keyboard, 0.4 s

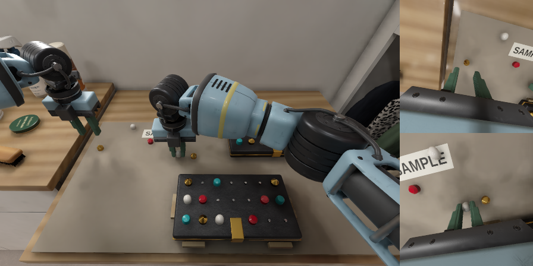R -66 442 346, 1 100 0, 100 -1 0, 17. L -325 381 380, 0 100 -1, 100 0 -1, 34. Base. Head 0 46. Camera 476, 0 72 70, 100 0 0

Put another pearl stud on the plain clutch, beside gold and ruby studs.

R> d40 r51 s20 x17 L> d1 f8
